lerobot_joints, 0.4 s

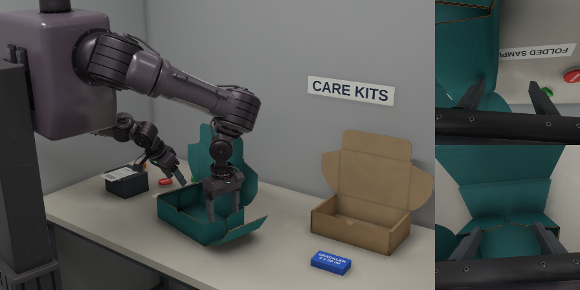R joints 61 22 -95 74 -67 -21 50, 458 -93 83, 0 -1 -100, -100 2 -1, 82. L joints 5 38 -40 102 -15 -57 64, 479 175 108, 51 0 -86, 2 100 1, 69. Torso joints 911. Base. Camera -515 -1255 832, 60 73 -33, 77 -64 -3
{"right_j1.pos": 61.4, "right_j2.pos": 22.5, "right_j3.pos": -94.9, "right_j4.pos": 74.1, "right_j5.pos": -66.7, "right_j6.pos": -21.2, "right_j7.pos": 49.9, "right_grip.pos": 75, "left_j1.pos": 4.6, "left_j2.pos": 37.7, "left_j3.pos": -39.5, "left_j4.pos": 102.3, "left_j5.pos": -15.3, "left_j6.pos": -57.0, "left_j7.pos": 63.7, "left_grip.pos": 63, "t1.pos": 911.0, "forward.pos": 0.0, "left.pos": 0.0, "turn_left.pos": 0.0}

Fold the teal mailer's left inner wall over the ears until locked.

{"right_j1.pos": 59.7, "right_j2.pos": 21.8, "right_j3.pos": -96.1, "right_j4.pos": 72.3, "right_j5.pos": -64.4, "right_j6.pos": -21.2, "right_j7.pos": 48.6, "right_grip.pos": 77, "left_j1.pos": 8.4, "left_j2.pos": 33.4, "left_j3.pos": -48.5, "left_j4.pos": 95.1, "left_j5.pos": -5.6, "left_j6.pos": -55.2, "left_j7.pos": 59.8, "left_grip.pos": 63, "t1.pos": 909.4, "forward.pos": 0.1, "left.pos": -0.1, "turn_left.pos": 0.0}
